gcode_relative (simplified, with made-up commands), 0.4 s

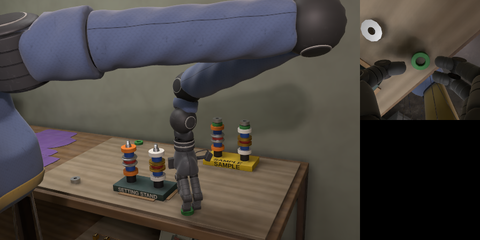R 453 -423 43, -1 0 -100, -81 -59 1, 47, tips 0 -36 159, 15 34 160, -15 34 160. Base. Camera -484 -818 612, 88 38 -29, 38 -92 -5

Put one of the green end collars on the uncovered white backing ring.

G91 G1 X-0.4 Y0.2 Z-25.5 A0.0 B0.0 C0.0 S30.2
M100 (thumb) 0.0 9.0 0.6
M100 (index) 0.0 -10.2 -0.2
M100 (middle) 0.0 -9.2 0.4
